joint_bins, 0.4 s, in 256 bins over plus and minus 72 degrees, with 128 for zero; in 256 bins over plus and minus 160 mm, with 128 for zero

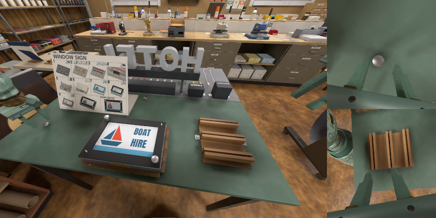R joints 124 81 -83 104 -101 130 -102, 399 -365 275, 1 44 -90, 100 0 1, 35. L joints 81 65 -64 55 115 -112 -87, 516 598 43, -1 1 -100, -93 38 1, 45. Torso joints 262. Base. Head 0 44. Camera 180 0 451, 72 0 -69, 0 -100 0

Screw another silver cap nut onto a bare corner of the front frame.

128 128 128 128 128 128 128 82 123 125 128 124 124 135 123 105 128 128 128 128 128 128
